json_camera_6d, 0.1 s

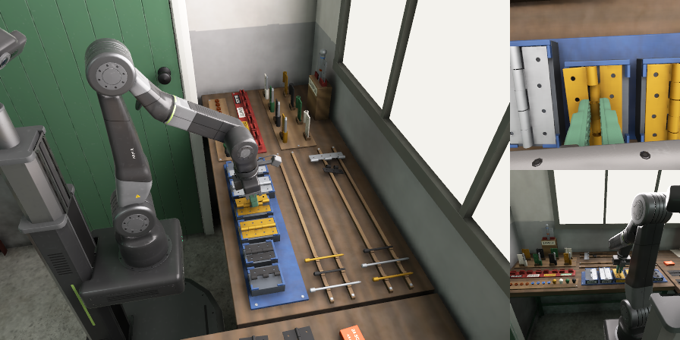R -4 94 1181, 15 71 69, 23 65 -72, 11. Base. Camera 881, -2 -77 -64
{"arm": {"position": [-0.004, 0.094, 1.181], "rotation": [0.963, -0.262, 0.067, 0.228, 0.653, -0.722], "gripper": 0.011}, "base": [0.000, 0.000, 0.000]}

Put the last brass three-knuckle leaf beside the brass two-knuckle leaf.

{"arm": {"position": [-0.004, 0.096, 1.179], "rotation": [0.969, -0.241, 0.050, 0.202, 0.665, -0.719], "gripper": 0.000}, "base": [0.000, 0.000, 0.000]}
